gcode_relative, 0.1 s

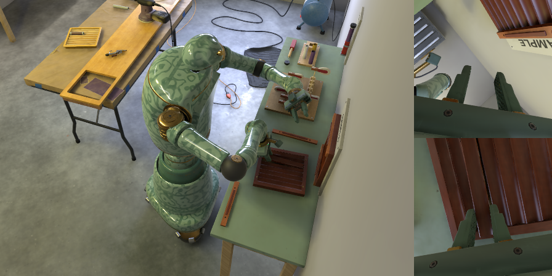R 470 -51 52, 35 17 -92, 7 -99 -15, 23. L 560 36 255, 32 -94 6, 61 25 75, 38. Camera 534 -1089 1361, -21 61 -76, 94 33 0

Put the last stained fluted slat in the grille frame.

T1 G91 G1 X0.7 Y0.3 Z-2.7 A0.1 B-0.5 C0.0 S12.7
